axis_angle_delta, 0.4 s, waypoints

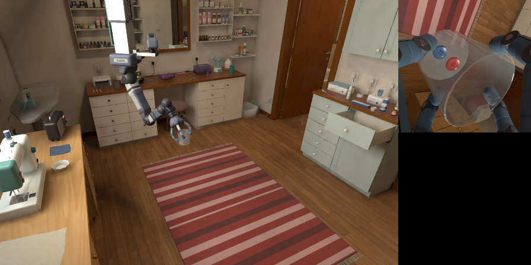R 471 -231 230, 53 -26 -81, 21 -89 41, 82, tips 0 -51 146, 47 0 146, 0 47 146, -50 -1 146. Base. Camera 881 -1623 1036, -19 86 -47, 98 21 0

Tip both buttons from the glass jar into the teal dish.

position: -0.1 0.0 0.0; rotation: 0.36 0.74 0.57 0.7; gripper: 6.8; thumb: 0.0 1.6 -0.3; index: -2.5 0.3 -0.6; middle: 0.2 -2.3 -0.5; ring: 2.6 0.1 -0.6
base: -11.4 -3.5 -13.7
